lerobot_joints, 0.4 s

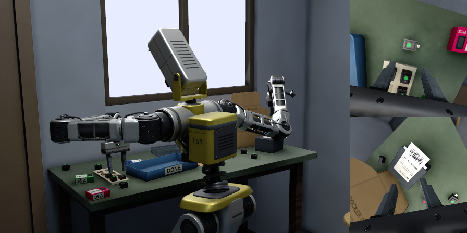R joints 131 126 -75 92 -122 110 73, 97 -718 198, 27 -34 -90, -76 50 -42, 44. L joints 90 43 -92 122 -86 91 66, 333 136 68, -10 3 -99, 23 97 0, 51. Torso joints 333. Base. Camera -998 1183 557, 68 -72 -16, -73 -68 -3
{"right_j1.pos": 131.0, "right_j2.pos": 126.0, "right_j3.pos": -74.8, "right_j4.pos": 91.6, "right_j5.pos": -121.8, "right_j6.pos": 110.4, "right_j7.pos": 73.1, "right_grip.pos": 40, "left_j1.pos": 89.8, "left_j2.pos": 42.7, "left_j3.pos": -92.1, "left_j4.pos": 122.3, "left_j5.pos": -86.0, "left_j6.pos": 90.8, "left_j7.pos": 66.3, "left_grip.pos": 46, "t1.pos": 332.6, "forward.pos": 0.0, "left.pos": 0.0, "turn_left.pos": 0.0}

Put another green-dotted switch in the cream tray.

{"right_j1.pos": 115.6, "right_j2.pos": 132.7, "right_j3.pos": -83.1, "right_j4.pos": 107.0, "right_j5.pos": -103.8, "right_j6.pos": 111.0, "right_j7.pos": 118.4, "right_grip.pos": 40, "left_j1.pos": 88.6, "left_j2.pos": 47.2, "left_j3.pos": -93.9, "left_j4.pos": 135.9, "left_j5.pos": -94.0, "left_j6.pos": 87.6, "left_j7.pos": 77.5, "left_grip.pos": 46, "t1.pos": 333.1, "forward.pos": -0.1, "left.pos": 0.0, "turn_left.pos": 0.0}
